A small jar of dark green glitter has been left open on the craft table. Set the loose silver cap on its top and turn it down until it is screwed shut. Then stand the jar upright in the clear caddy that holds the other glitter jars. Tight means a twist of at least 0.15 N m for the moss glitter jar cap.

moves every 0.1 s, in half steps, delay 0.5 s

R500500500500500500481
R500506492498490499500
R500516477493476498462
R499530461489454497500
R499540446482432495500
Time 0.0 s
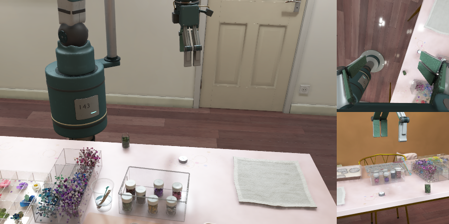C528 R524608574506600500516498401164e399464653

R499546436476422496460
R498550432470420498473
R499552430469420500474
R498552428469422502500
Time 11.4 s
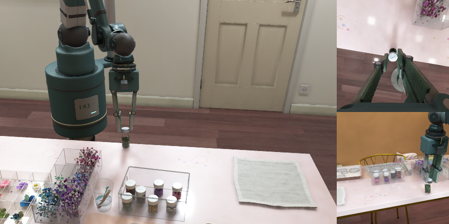C528 R466665538502597477400500490030e414469626

R501504496506500500500
R499502496515500502500
R500502494521500502500
R502500493523500502500
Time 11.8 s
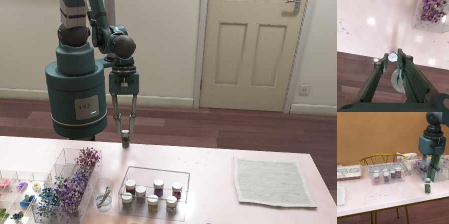C528 R466665535502597476400500490030e415470624

R500500494523500502500
R500500494521500502500
hold
R499502498504500501500
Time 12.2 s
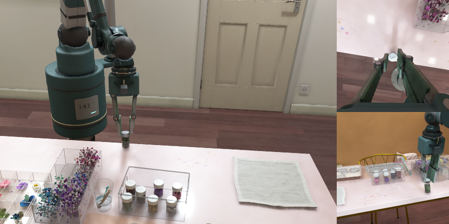C528 R466666534501599483400500490030e416471621

hold
R500500500
hold
R500502500
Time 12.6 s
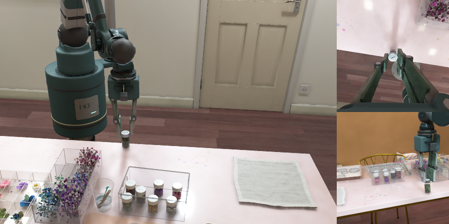C528 R466666532500600500400500490030e417473615

R500504500
R502508499500508500500
R500508500500528500500
R500508500500552500500
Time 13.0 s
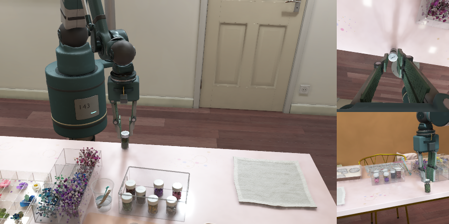C528 R466666533500600500400500490030e417473615

R500508500500574500500
R500510500500586500500
R500510500500590500500
R500510500500592500500
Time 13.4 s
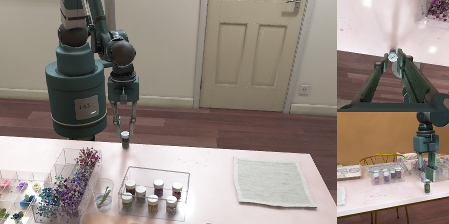C528 R466667533500600500400500500030e418473614

R500510500500592500500
R500510500500592500500
R500510500502592499500
R500512500502592499500
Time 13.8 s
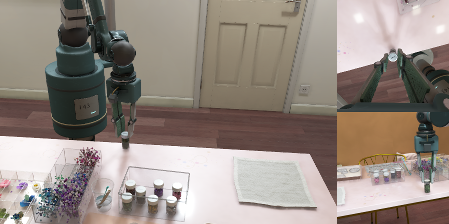C528 R466667533500600500419500558030e418473614

R500512500500592500500
R500514500500592500500
R500514500500590500500
R500516500500590500500
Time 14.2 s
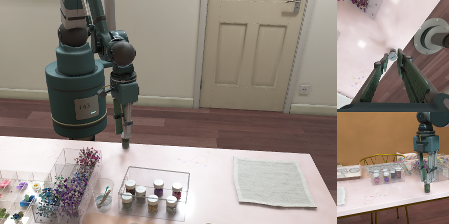C528 R466667533500600500468500595030e418473614

R500518500500592500500
R500520500500592500500
R500522500500592500500
R500524500500592500500
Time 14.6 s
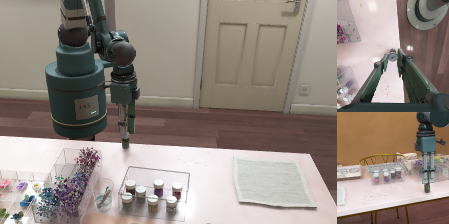C528 R466667532500600500544500590030e418473613

R500524500500592500500
R500526500500592500500
R500528500500592500500
R500530500500592500500
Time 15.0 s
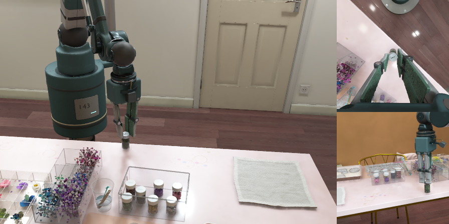C528 R466667532500600500592500540030e418473613

R501530502500592500500
R501530502500592500500
R500530500500590500500
R500530500500590500500
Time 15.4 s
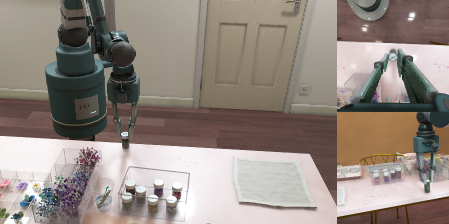C528 R466667533500600500598500479030e418474613

R500530500500592500500
R500530500500586500500
R500530500500578500500
R500530500500564500500
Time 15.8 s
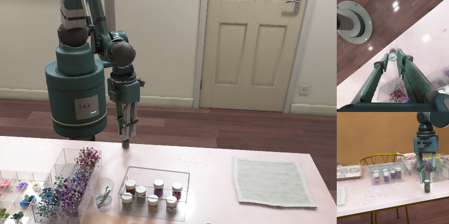C528 R466667533500600500561500421030e418474613

R502530499500546500500
R502530499500526500500
hold
hold
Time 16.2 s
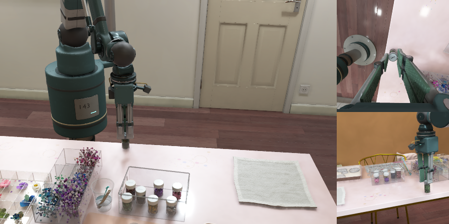C528 R466668533500600500493500400030e418474613

R502516499
R502502499
R504484493
R506462486497500497500
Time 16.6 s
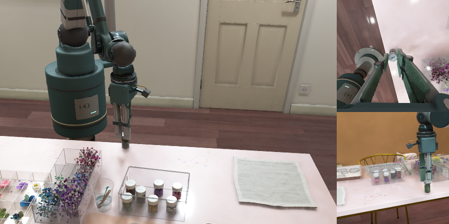C528 R466668533500600499472499404030e418474613

R511436474492500494500
R518420462485502492500
R529420440478504488500
R539430423473504485500
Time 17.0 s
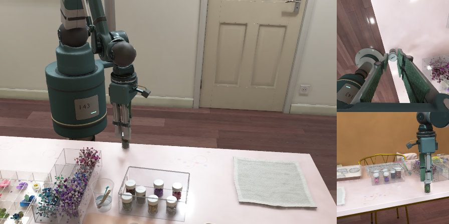C528 R466666532500600500471500404030e417473614

R545452409473504485500
R549472399475506484500
R551488392480506487500
R551496392485504492500
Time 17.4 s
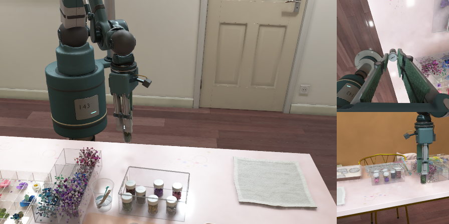C528 R470652525504600493470495405030e410469626

R553500392493504496500
R551498392502504499500
R551498392509506504500
R550500395514506506500
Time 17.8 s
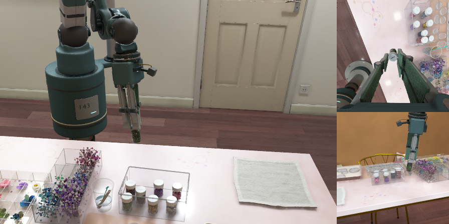C528 R480643505513597477465483408030e412470623

R546504404517504508500
R540508414517504510500
R534514430517504510500
R527522447515502508500
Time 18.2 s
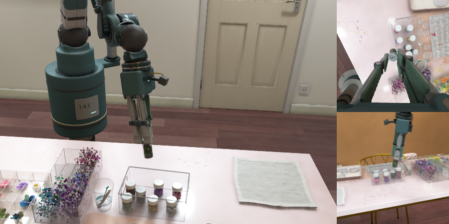C528 R492642478512597479462485409030e421477605

R515522471510502506500
R505520488505500505500
R501512498502500501500
hold
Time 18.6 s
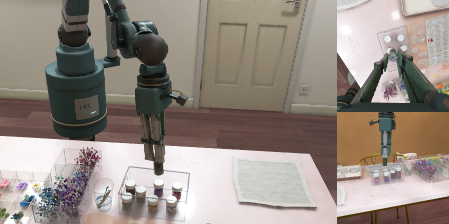C528 R501644459503600494459496409030e432490584

R500500500
hold
hold
hold
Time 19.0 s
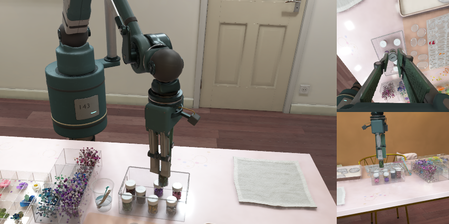C528 R503648455500600500459500409030e436497577

R501510502
R501524504
R501538502
R501548502
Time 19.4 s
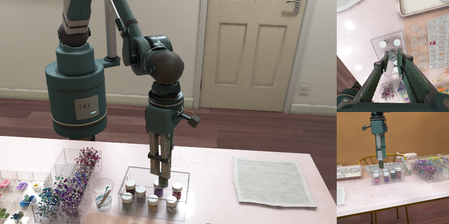C528 R503648455500600500459500409030e436497577

R500552500
R500550500
R500540500
R500530500
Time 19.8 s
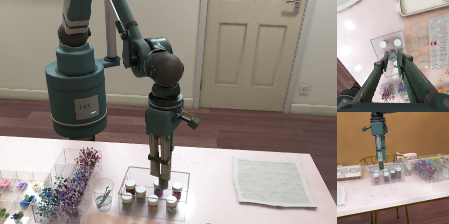C528 R504652456500600500459500409030e437498575

R500520500
R500512500
hold
R500502500
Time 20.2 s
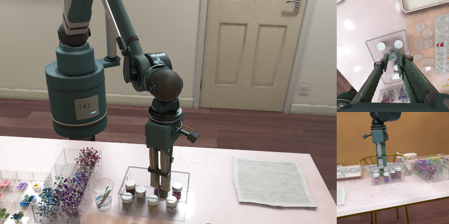C528 R504664456500600500459500409030e440503571

hold
hold
R500500500
hold
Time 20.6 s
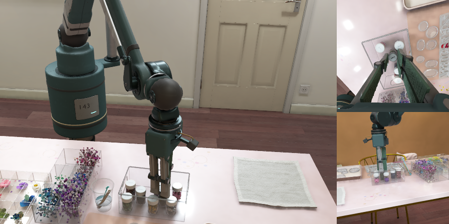C528 R504667456500600500459500409030e440504570

hold
hold
R500500500500500500510
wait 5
R500498500
R500492500
R500480500
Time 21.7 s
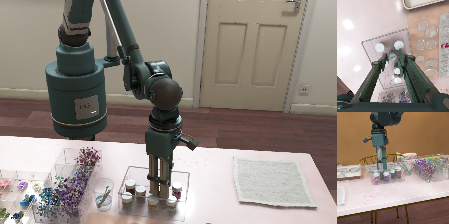C528 R504667456500600500459500409040e440504570

R500462500
R501446502498500501504
R497434505495500497500
R493426512490500494515
R488428522485500492500
R484436531480500489529
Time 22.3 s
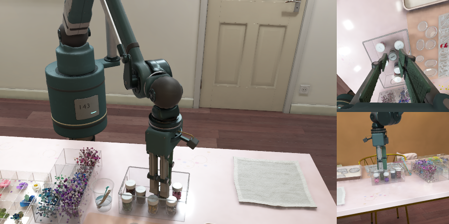C528 R504663456500600500459500409040e439502572

R477446538478500488500
R478456541478500488514
R480468539480500489500
R482478534483500490504
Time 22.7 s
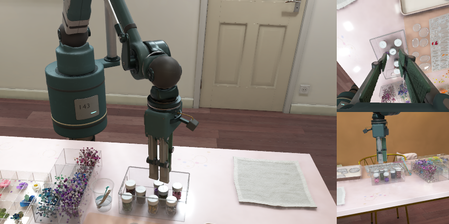C528 R503648458502600495459497409041e433492583

R486488525485500492500
R492494515490500494500
R495498505
hold
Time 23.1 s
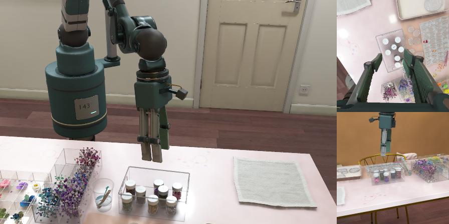C528 R498637466511597479458486410081e423480600

hold
hold
hold
hold
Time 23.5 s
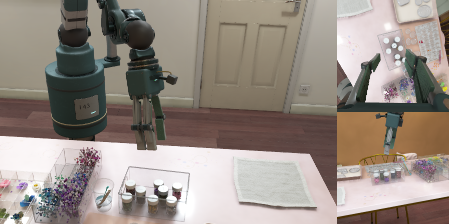C528 R495634471517594470457479412085e419476607

hold
hold
hold
hold
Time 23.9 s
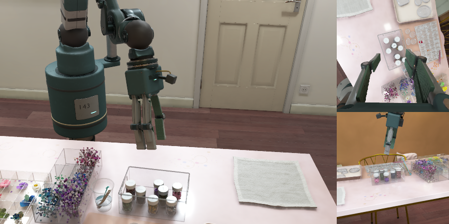C528 R495634471516594470457479412085e420476607

hold
hold
hold
hold
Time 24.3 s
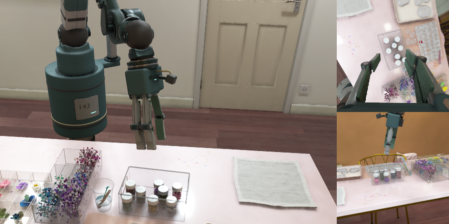C528 R495634471516594470457480412085e420476607

hold
hold
hold
hold
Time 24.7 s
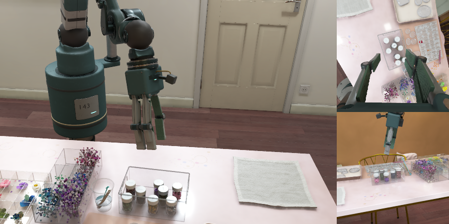C528 R495634471516594470457480412085e420476607

done
